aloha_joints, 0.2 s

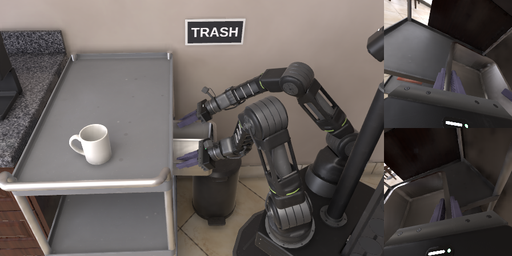R joints -46 51 -50 101 109 43 67, 680 24 631, 60 60 -54, 65 -75 -10, 17. L joints -37 21 -14 140 74 -58 159, 511 201 630, 71 46 -53, 64 -73 23, 17. Torso joints 208. Camera -141 852 1573, 52 -57 -64, -74 -68 0
[-0.650, 0.361, -0.247, 2.445, 1.283, -1.018, 2.779, 0.15, -0.809, 0.889, -0.881, 1.755, 1.904, 0.752, 1.166, 0.15, 0.208]

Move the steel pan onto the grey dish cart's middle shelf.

[-0.571, 0.344, -0.314, 2.418, 1.174, -0.960, 2.763, 0.00, -0.811, 0.985, -0.854, 1.607, 1.892, 0.727, 1.266, 0.00, 0.209]
